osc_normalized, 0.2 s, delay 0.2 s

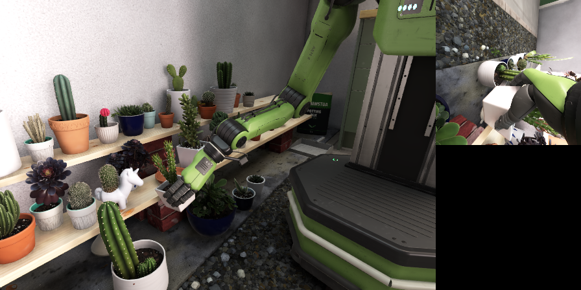R 449 -373 238, 26 -68 -69, 84 51 -19, 74, tips 16 0 126, 21 90 125, 4 88 126, -13 88 122. Camera 751 155 594, -60 -72 -34, -77 64 0

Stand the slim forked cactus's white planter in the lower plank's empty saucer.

[-0.018, -0.007, 0.090, -0.005, -0.002, -0.028, -0.23, -0.009, -0.005, 0.000, 0.000, 0.000, 0.000, 0.000, 0.000, 0.000, 0.000, 0.000, 0.000]
